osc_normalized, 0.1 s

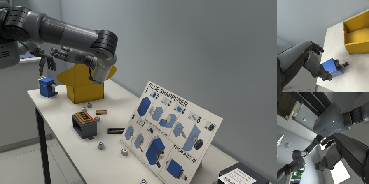R 392 -75 340, 10 98 16, -95 4 32, 70, tips 16 3 123, 27 90 125, 6 90 125, -13 40 67. L 526 188 166, 1 3 -100, -100 -10 -1, 87, tips 16 5 123, 28 -98 125, 6 -98 124, -17 -99 121. Base. Camera -532 -1047 661, 81 46 -37, 50 -86 3

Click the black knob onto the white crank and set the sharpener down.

done
